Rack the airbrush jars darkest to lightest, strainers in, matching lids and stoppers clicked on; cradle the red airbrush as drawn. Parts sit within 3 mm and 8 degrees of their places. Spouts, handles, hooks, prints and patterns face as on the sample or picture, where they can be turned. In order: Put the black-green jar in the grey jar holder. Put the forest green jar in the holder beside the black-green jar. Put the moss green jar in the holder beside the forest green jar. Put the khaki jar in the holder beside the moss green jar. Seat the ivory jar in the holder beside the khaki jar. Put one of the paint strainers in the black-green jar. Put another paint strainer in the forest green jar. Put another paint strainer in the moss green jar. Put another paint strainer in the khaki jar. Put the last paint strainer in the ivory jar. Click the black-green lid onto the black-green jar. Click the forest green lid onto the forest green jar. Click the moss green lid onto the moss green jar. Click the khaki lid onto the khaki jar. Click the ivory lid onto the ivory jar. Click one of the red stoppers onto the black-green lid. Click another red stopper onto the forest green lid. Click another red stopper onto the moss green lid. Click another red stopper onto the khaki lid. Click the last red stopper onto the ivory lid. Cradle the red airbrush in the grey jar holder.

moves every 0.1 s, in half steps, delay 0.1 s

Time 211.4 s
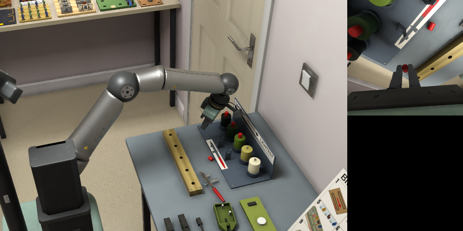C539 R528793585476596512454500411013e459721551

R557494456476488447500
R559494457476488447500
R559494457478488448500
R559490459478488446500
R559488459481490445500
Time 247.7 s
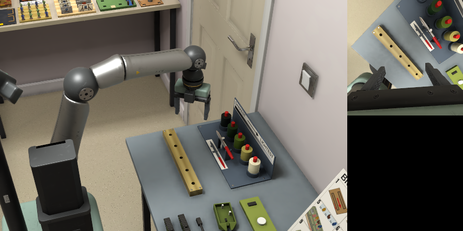C539 R514761564500600500595500470090e432700524

hold
hold
hold
hold
hold
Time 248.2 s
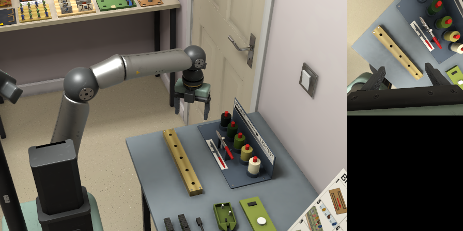C539 R514761564500600500595500470090e432700524

done
